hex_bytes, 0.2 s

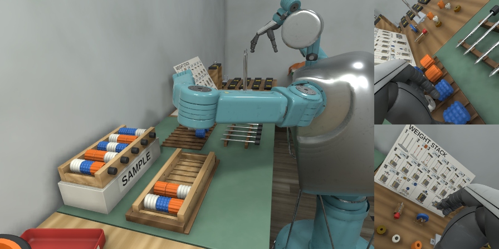R 371 130 1247, 0 100 0, -80 0 60, 96, tips 15 -12 123, 21 106 124, 4 106 125. L 28 367 927, 0 100 0, -34 0 -94, 28, tips 15 -17 124, 15 -77 125, 6 -44 74. Base. Camera 447, -3 37 93, 100 7 0

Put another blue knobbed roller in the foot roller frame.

8008008008008008000008008008008008008008008008008017F3801800800800B40800800800800800800800800800800800800
